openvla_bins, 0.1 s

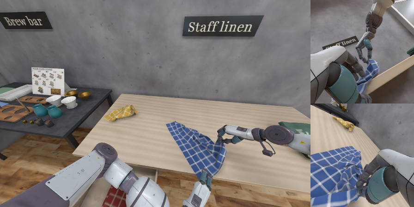R 419 232 645, -14 70 70, -62 -61 49, 0, tips 17 55 151, 32 66 154, 6 69 154. L 265 414 562, 51 1 86, -30 94 17, 48, tips 21 -24 153, 30 -92 155, 6 -92 154. Base. Head 9 35. Camera 1464, 0 -81 -58

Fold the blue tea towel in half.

128 128 128 128 128 128 0 128 128 128 128 128 128 128 128 128 129 126 129 128 128 128 103 128 128 128 128 128 128 128 128 128 128 128 128 128 128
